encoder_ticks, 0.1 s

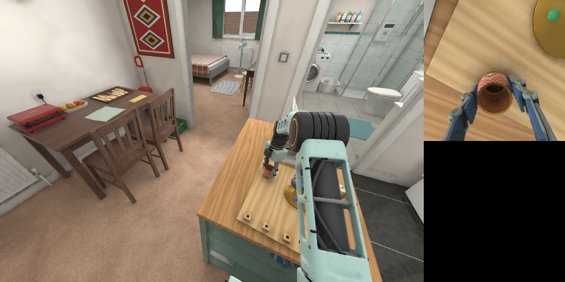R joints -16 55 -7 72 7 53 57, 630 120 849, 0 -1 -100, -75 -66 1, 56. Torso joints 361. Base. Camera -2 171 1509, 71 33 -63, 42 -91 0
1868,2676,1966,2873,2122,2650,2693,56,361,0,0,2048

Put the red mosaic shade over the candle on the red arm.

1867,2669,1965,2874,2122,2656,2694,51,361,0,0,2048
